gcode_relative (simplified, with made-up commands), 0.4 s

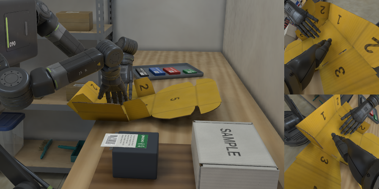R 474 -92 859, 5 -27 -96, -19 94 -28, 29, tips 56 104 74, 26 142 99, 4 154 102, -18 145 98, -40 123 85. L 433 165 820, 0 9 -100, -12 99 9, 30, tips 55 -104 74, 27 -144 97, 4 -154 102, -18 -145 97, -40 -123 85. Base. Camera 890 -1153 1302, -25 91 -32, 96 27 1

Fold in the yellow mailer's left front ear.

T1 G91 G1 X-0.5 Y-0.2 Z-24.9 A0.0 B0.0 C0.0 S29.1
T1 M100 (middle) -0.3 0.4 -1.0
T2 G91 G1 X-36.8 Y37.5 Z71.3 A-5.8 B-1.1 C4.6 S21.0
T2 M100 (middle) -1.2 -8.6 -6.1
